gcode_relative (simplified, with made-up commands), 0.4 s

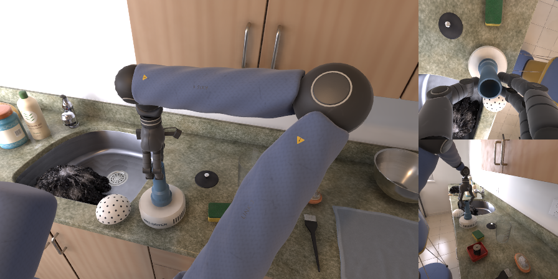R 548 -45 1133, -2 -1 -100, -98 -20 3, 33, tips 0 -28 176, 15 28 178, -15 26 178. Camera -21 -344 1748, 77 17 -62, 24 -97 2

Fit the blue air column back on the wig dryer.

G91 G1 X-0.4 Y-2.2 Z-0.4 A-0.4 B0.1 C-41.4 S17.4
